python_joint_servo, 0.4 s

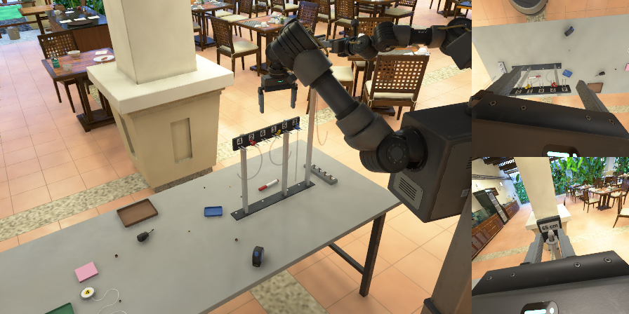R joints 122 -3 -106 71 -40 -38 -35, 750 100 773, 96 28 -11, 28 -96 0, 30. L joints -31 147 32 92 -73 45 131, 510 406 631, 0 0 -100, 0 100 0, 110. Torso joints 928. Base. Camera -660 856 1194, 83 -20 -53, -26 -96 -4
right.servo_j([2.121, -0.059, -1.849, 1.247, -0.691, -0.658, -0.612])
right.gripper.move(0.030)
left.servo_j([-0.536, 2.559, 0.565, 1.607, -1.276, 0.791, 2.280])
left.gripper.move(0.110)
torso.move(0.928)
base.move(0.000, 0.000, 0.000)

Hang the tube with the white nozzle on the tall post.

right.servo_j([2.201, 0.019, -1.766, 1.523, -0.918, -0.753, -0.403])
left.servo_j([-0.538, 2.560, 0.563, 1.603, -1.276, 0.792, 2.277])
